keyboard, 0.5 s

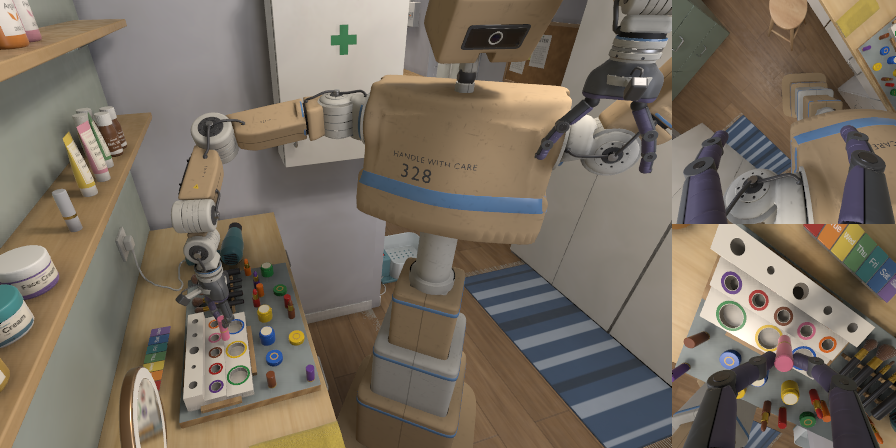R -293 699 644, 0 100 0, -73 0 68, 15, tips 0 -16 146, 0 16 146. L 417 233 558, 0 100 0, -93 0 38, 126, tips 0 75 146, 0 -74 147. Base. Camera 1620, 0 54 84, 100 1 0

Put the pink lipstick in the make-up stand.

R> a32 f11 w14 e2 x14
